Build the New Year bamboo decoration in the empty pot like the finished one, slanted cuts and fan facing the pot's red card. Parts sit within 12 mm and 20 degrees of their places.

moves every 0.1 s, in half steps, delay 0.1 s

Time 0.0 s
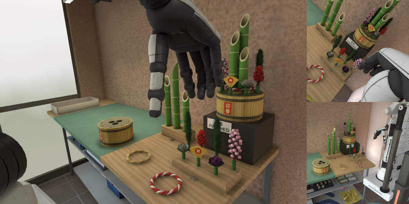C513 R517521345500600499562501579136t521485675i530648677m506649678r482650673l460647646e399458326

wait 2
Ri501500500m501500500r500485502l500497502
Ri503500500m502500500r501441491l502469509
Rm503500500r502416458l509424494
Ri503501500r503427424l511413455
Rr501465432l506443432
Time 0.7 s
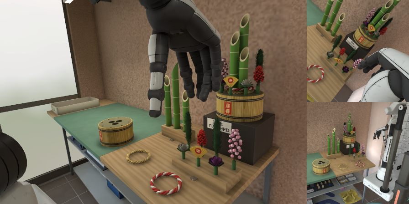C513 R517521345500600499562501579136t521485675i532648677m508649678r483591663l463612655e399458326

Rr501493463l502483450
Rl501500480
Rr501501498l501502494
B503503500
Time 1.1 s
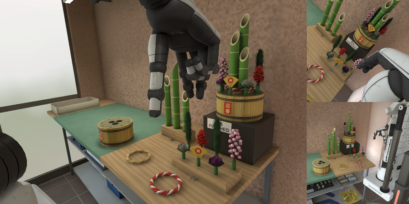C513 R517521345500600499562500579136t521484675i534648677m509649678r485557595l469554590e398458326

Rl500501496 B510512500
Rr500500499 B519524500
B528535499
B534542499
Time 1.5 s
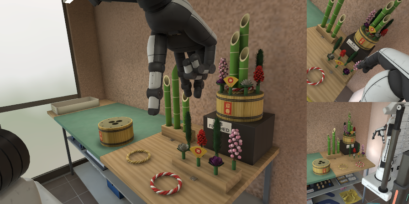C513 R516521351500600500562500579136t521484675i534648677m509649678r486557594l469555585e397458332

B537545500
B536544500
B533541499
B527533499
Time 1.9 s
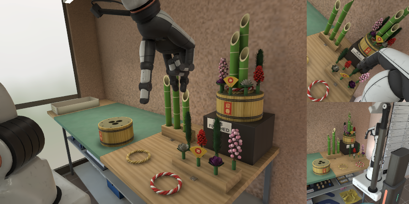C513 R510521375500600499562500579136t521484675i534648677m509649678r486557594l469555585e392458355

B518522500
B509511500
hold
hold
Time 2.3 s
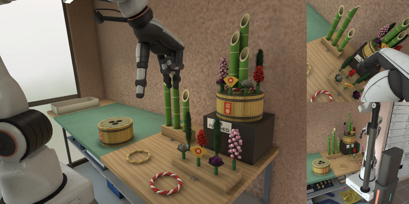C513 R507521389500600499562501579136t521484675i534648677m509649678r486557594l469555585e389458369

hold
hold
R497498507500498500500
R492498515500496500500t500503501i500498501m500497500
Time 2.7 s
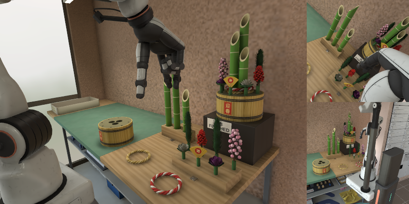C513 R507521387500600499562500579136t521484675i534648677m509649678r486557594l469555585e389458368

R485514533500490500500t500505501i500497501l501500499
R476538546500484500500t500520505i499490503m500490501r500501497l501501497
R470556559500478500500t500505501i500497501m500496500r501500500l501500500
R467566565500474500500t500496499i500501499m500501500r500500501
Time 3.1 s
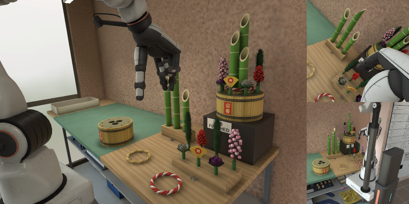C513 R504525394500600499556501583132t521491677i534644679m509645678r486557593l470556584e387458367

R467570567502470500500
R467574567502468500500
R467576565502466500500
R467576565504466499500
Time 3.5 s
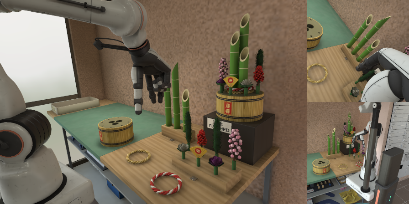C513 R498540408500600498537502593134t521488676i533639680m509646678r486557594l470555585e390458364

R469574563504466501500
R469576561502464502500
R469578561502464500500
R469580561504464499500
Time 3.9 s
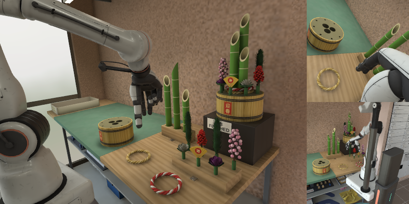C513 R491556422500600498511502599134t521487676i533639680m509646678r486557594l470555585e400456363

R469582561504466499500
R472582559504466499500
R474584554504468499500
R475588550502470502500
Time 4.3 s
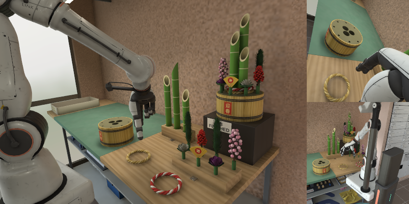C513 R485574436500600499484501599134t521487676i533639680m509646678r486557594l470555585e415455368

R478582542502476500500
R481580535504480499500
R489564520504486499500
R497548507502492500500
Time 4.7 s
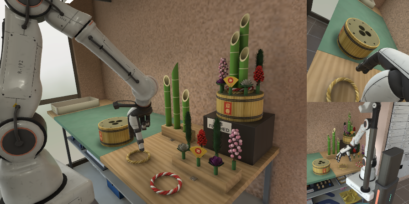C513 R480592446500600499466501594134t521487676i533639680m509646678r486557594l470555585e431458378

R500524500
hold
hold
R502498498502500500500
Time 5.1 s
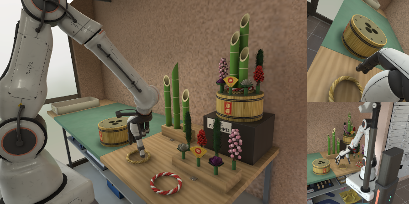C513 R479598447500600499462501593134t521487676i533639680m509646678r486557594l470555585e436460381

hold
hold
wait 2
R498498498
hold
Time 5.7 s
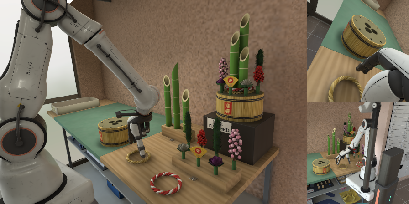C513 R480598447500600500462500593134t521487676i533639680m509646678r486557594l470555585e436460381

R500498498
hold
R500498498
hold
R500502500
R500510502
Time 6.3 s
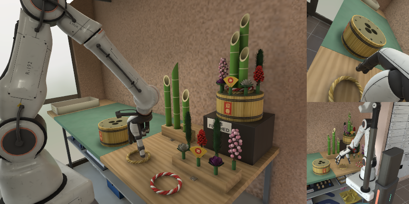C513 R479598446500600500462500593134t521487676i533639680m509646678r486557594l470555585e436460381

R500526502
R498544500
R498546498t500507501i500502498m500495500
R500532498t500512501i500497498m500489500
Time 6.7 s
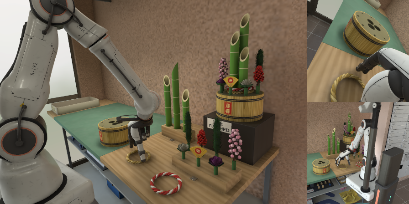C513 R479605447499600500462500593134t521487676i533639680m509646678r486557594l470555585e440462384

R500516498t500512500i501499498m500489500
R500510498t500509500i501509498m500489500
Rt500498500i500509499m500503500r500500499l500500499
Rt500500501i500504500m500502500r500500496l500500496
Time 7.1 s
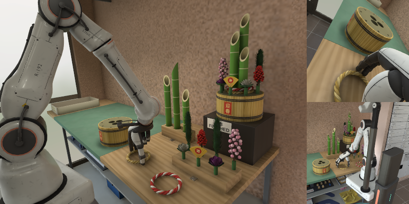C513 R479609447500600500462500593117t522500677i534643678m509635678r486557594l470555585e444463386

Rl501500496
Rt500507501i500493501m500496500r500500496l501501496
Rt500505500r500500496l501501496
Rr500500496
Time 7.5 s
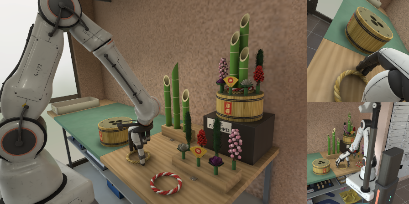C513 R480609447500600500462500593116t522501678i534640679m509636678r486557589l470556580e444463386

Rr500501496l501501497
Rt500503500i500499500m500496500r500501496l500501497
Rt500504500m500495500r500501496l500501497
Rr500501496l500501497
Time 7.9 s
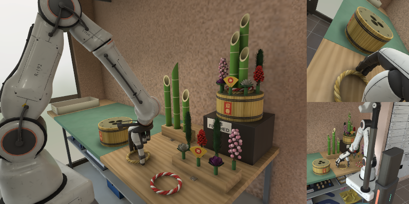C513 R480609447500600500462500593113t522502677i533637679m509636678r486558584l470557576e443463386

Ri500499500l500501497
R500488498t499505500m500495500r499502498
R500468498r499502498l500501498
R498444500m500495500
